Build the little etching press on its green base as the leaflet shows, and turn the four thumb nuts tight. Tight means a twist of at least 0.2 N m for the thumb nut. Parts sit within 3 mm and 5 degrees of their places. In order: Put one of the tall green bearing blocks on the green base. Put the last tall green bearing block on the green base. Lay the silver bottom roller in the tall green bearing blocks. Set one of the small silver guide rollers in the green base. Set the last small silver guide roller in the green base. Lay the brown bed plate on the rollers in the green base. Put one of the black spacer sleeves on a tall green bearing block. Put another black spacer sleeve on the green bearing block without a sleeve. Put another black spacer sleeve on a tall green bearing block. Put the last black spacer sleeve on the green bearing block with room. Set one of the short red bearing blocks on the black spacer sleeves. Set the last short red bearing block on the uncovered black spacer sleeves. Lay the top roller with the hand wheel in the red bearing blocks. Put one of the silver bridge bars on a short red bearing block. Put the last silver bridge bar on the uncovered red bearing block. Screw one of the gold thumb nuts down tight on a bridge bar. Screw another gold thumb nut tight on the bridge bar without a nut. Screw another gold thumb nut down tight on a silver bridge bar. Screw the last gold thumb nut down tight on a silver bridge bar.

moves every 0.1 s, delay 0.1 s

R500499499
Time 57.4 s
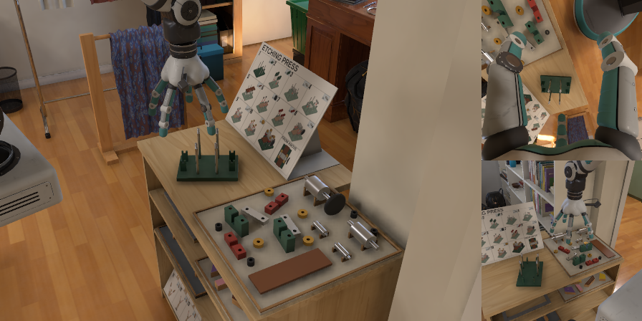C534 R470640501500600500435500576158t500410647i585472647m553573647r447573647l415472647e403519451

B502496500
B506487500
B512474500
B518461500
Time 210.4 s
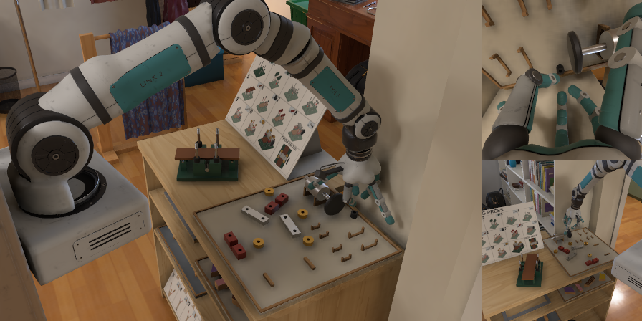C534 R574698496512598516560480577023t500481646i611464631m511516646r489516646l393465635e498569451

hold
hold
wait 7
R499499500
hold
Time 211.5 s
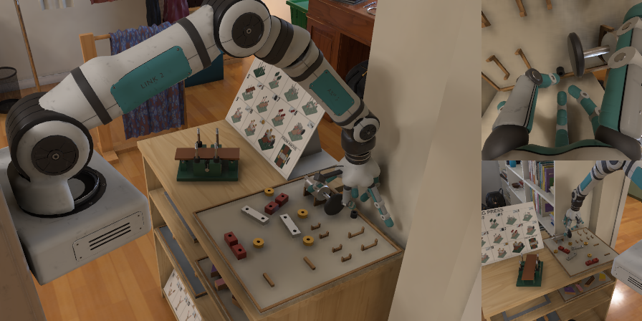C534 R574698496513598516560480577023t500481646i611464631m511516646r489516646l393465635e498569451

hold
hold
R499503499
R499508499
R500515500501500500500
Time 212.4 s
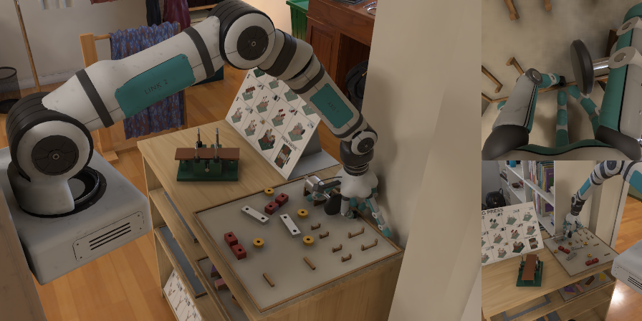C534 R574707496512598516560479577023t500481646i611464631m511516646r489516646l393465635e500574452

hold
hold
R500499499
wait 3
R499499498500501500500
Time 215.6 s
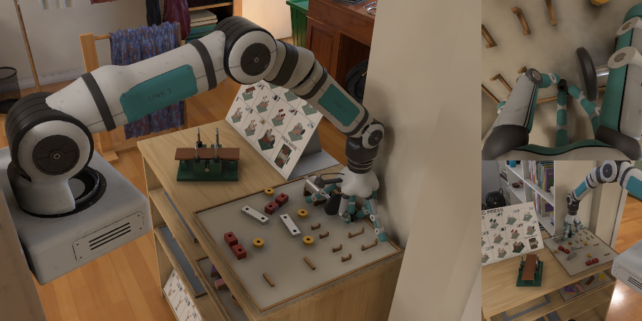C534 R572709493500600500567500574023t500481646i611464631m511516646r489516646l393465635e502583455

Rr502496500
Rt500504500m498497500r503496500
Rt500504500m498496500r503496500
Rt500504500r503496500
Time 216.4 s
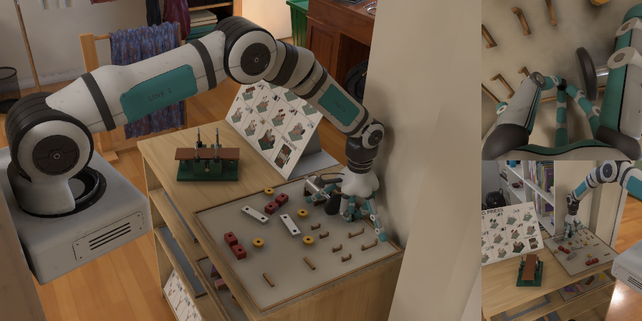C534 R572709493500600500567500574012t500486646i610464632m509512646r492511646l392465634e502583455

R499495499i493502506r508489492l505502504
R499489499t500514492i494502505l505502504
R500479500i495502503l506502504
R500468500i497501502
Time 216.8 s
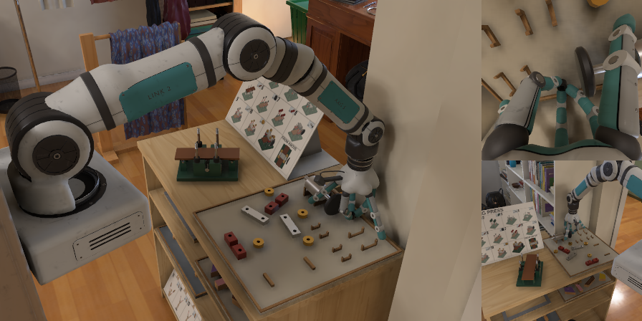C534 R572706493501600500567500574011t500487645i603467638m509512645r492510646l397466638e501581455

R497463501500501501500
R493466504i501500499r509490493l504501502
R484472511500504500500l505502503
R472477521500509500500
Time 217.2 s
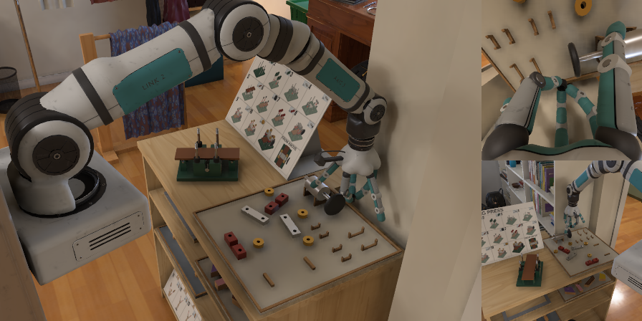C534 R569691496500600500569500572012t500487645i596469643m509512645r492511646l404469642e497569454

R462481528500515500500l505502502
R458485532500520500500
R456487533500523501500
R455489534500525501500m492490493l502501501
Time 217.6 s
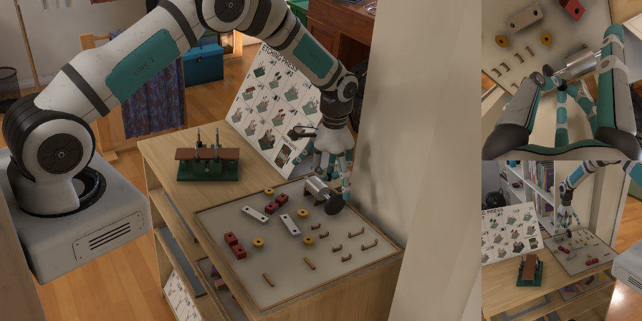C534 R555685507501600500584499555012t500487645i595470643m509512645r492511646l409470644e490561458

R455489534500525501500
R455489534500525500500
R455489533500525500500
R455489533501524500500
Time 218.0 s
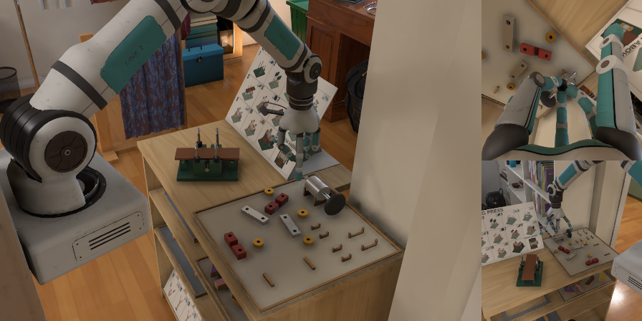C534 R536680522501600499598499521012t500487645i595470643m509512645r492511646l410471645e480555465

R455489533501524501500
R455489533500525501500
R456489533500525501500
R456489534501525500500
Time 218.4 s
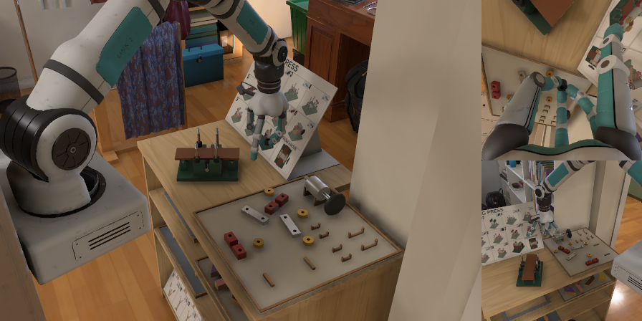C534 R516676537500600499599500484012t500487645i595470643m509512645r492511646l410471645e469551471

R455489534501524500500
R455489533500524500500
R456490532500523501500m491491493r509489492
R458494531501519501500
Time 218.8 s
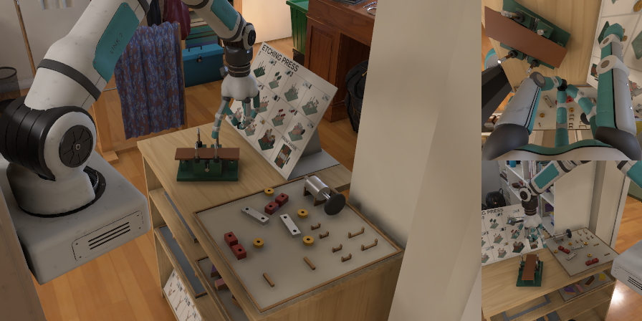C534 R497672552501600499587499451012t500487645i595470643m509512645r492511646l410471645e460551477

R464500527501513500500
R473507520500508500500
R483513512
R493517504
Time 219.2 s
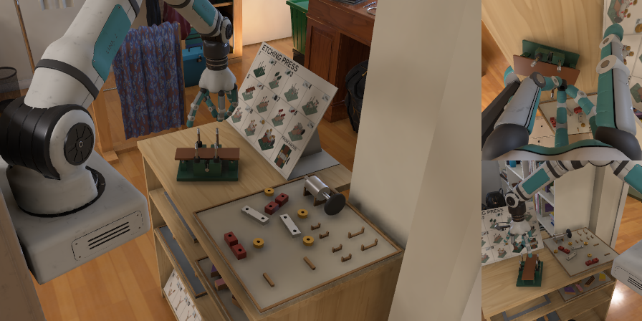C534 R483674564500600499577499436012t500487645i595470643m508512645r492511646l410471645e452556484

R498515500
hold
R500500498501500500500
hold
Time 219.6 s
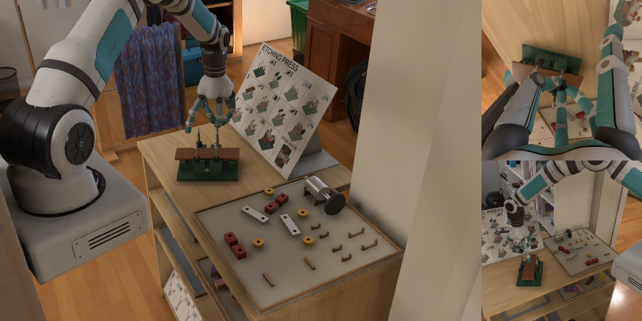C534 R482678564500600500577500436012t500487645i595470643m508512645r492511646l410471645e453558485

hold
R500499499
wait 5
R500499498
hold
hold
hold
hold
R500500499
R499502499
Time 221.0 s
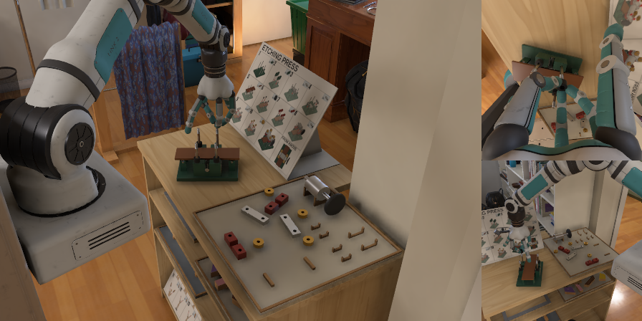C534 R482678564500600500577500436012t500487645i595470643m508512645r492511646l410471645e453557485

R499503499
R500504498
R500504498
R500505499
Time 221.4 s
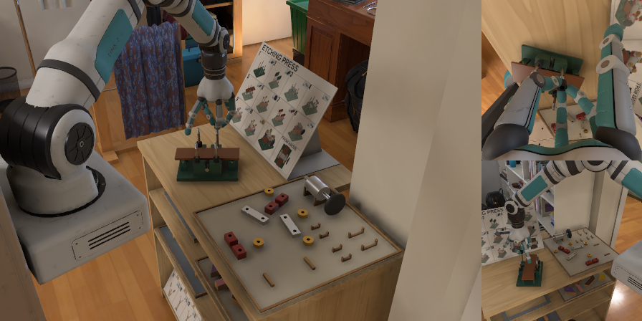C534 R482681564500600500577500436012t500487645i595470643m508512645r492511646l410471645e453559486

R500505499
R500504499
R500504498
R500505498
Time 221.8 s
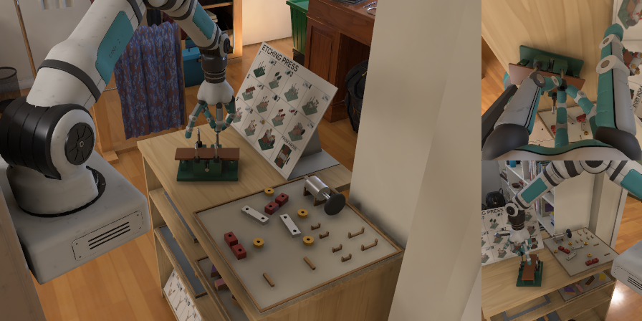C534 R482683564500600500577500436012t500487645i595470643m508512645r492511646l410471645e453560486

R500505499
R501503499
R502501498
hold
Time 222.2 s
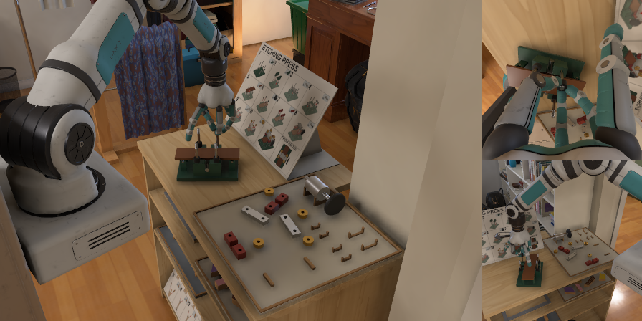C534 R482685564500600500577500436012t500487645i595470643m508512645r492511646l410471645e453561487

R500499497
R498499497
R497500498
R498500500
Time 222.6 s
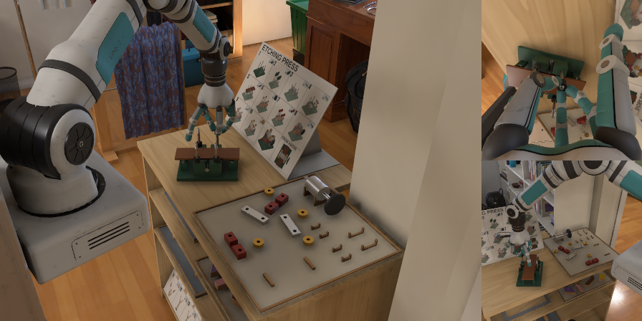C534 R482685564500600500577500436012t500487645i595470643m508512645r492511646l410471645e453561487

R500499501
R501498500
R501499498
R501500497
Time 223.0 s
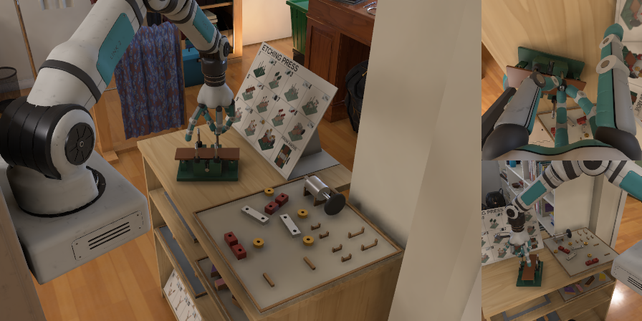C534 R482685564500600500577500436012t500487645i595470643m508512645r492511646l410471645e453561487

R500502498
R500504498
R500505498
R500504499
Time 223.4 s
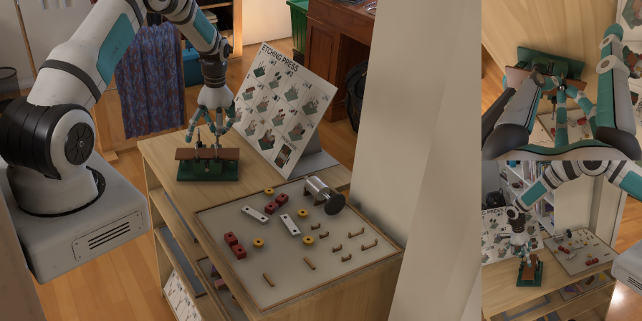C534 R482686564500600500577500436012t500487645i595470643m508512645r492511646l410471645e453562487

R500504499
R500504498
R500504498
R500505498
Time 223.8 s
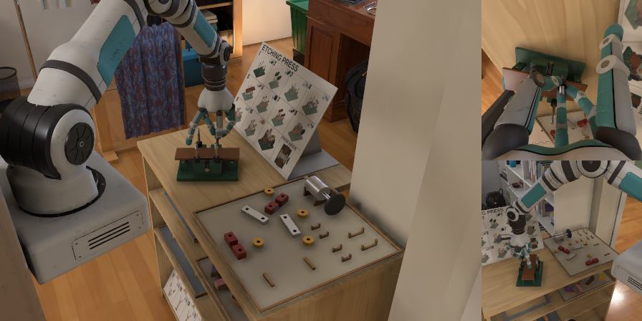C534 R482689564500600500577500436012t500487645i595470643m508512645r492511646l410471645e454563488

R500505499
R500504499
R500504498
R500504498
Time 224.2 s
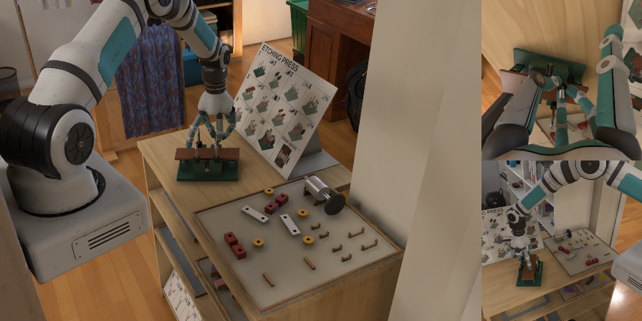C534 R482691564500600500577500436012t500487645i595470643m508512645r492511646l410471645e454565489

R500504498
R500505499
R500505499
R500504499
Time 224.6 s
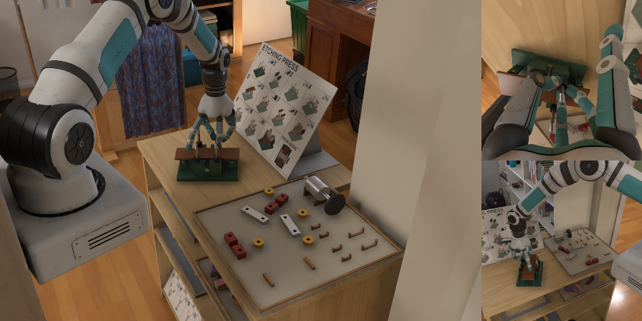C534 R482693564500600500577500436012t500487645i595470643m508512645r492511646l410471645e454566489

R500503499t500513492r510489491
R500503498
hold
hold
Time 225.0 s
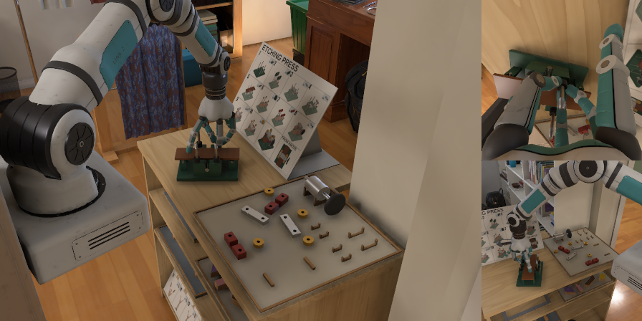C534 R482695564500600500577500436011t500487645i595470643m508512645r492511646l410471645e454567490

hold
Rt500507496i502499499m496495497r505494496
Rt500501500i501500500m499500500r500499500
Rt500499500m500501500r500501500
Rm500501500r500501500
Rt500500499m500501499r500501499
